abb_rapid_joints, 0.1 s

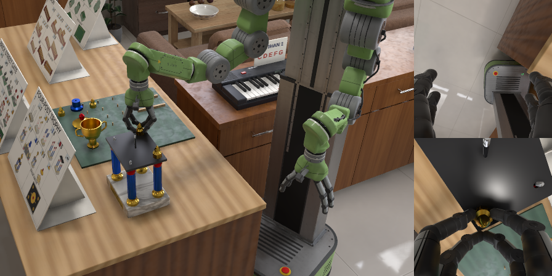R joints 16 0 58 60 114 156 149, 522 -315 972, 3 2 -100, 62 -78 0, 17, tips 19 -16 145, 18 17 146, -18 5 145, -18 -5 145. L joints 10 -34 60 88 118 151 -163, 385 253 907, 0 0 -100, 0 -100 0, 126, tips 18 74 147, 18 -74 147, -18 -74 147, -18 74 147. Torso joints 759. Base. Camera 1532 731 1956, -65 -49 -58, -63 78 4
T_ROB_R: MoveAbsJ [16.0,0.0,57.5,59.7,114.5,156.5,149.1], vmax, fine, tool0;
T_ROB_R: g_MoveTo 17.5;
T_ROB_R: Set_thumb [18.6,-16.4,145.4];
T_ROB_R: Set_index [18.4,17.1,145.7];
T_ROB_R: Set_middle [-18.4,4.6,145.0];
T_ROB_R: Set_ring [-18.4,-4.9,144.9];
T_ROB_L: MoveAbsJ [10.2,-33.7,59.7,87.8,117.7,150.6,-162.6], vmax, fine, tool0;
T_ROB_L: g_MoveTo 126.1;
T_ROB_L: Set_thumb [18.4,74.0,146.6];
T_ROB_L: Set_index [18.4,-74.1,146.5];
T_ROB_L: Set_middle [-18.4,-74.1,146.5];
T_ROB_L: Set_ring [-18.4,74.1,146.5];
Set_torso [759.1];
Set_base [0.0,0.0,0.0];

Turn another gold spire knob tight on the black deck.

T_ROB_R: MoveAbsJ [16.2,-0.3,57.9,59.7,114.2,156.6,148.9], vmax, fine, tool0;
T_ROB_R: g_MoveTo 2.6;
T_ROB_R: Set_thumb [18.1,7.1,132.6];
T_ROB_R: Set_index [17.4,-16.8,126.8];
T_ROB_R: Set_middle [-18.4,-28.3,122.0];
T_ROB_R: Set_ring [-18.4,28.0,122.0];
T_ROB_L: MoveAbsJ [10.2,-34.0,59.8,88.1,117.7,150.6,-162.5], vmax, fine, tool0;
Set_base [0.0,0.1,0.0];
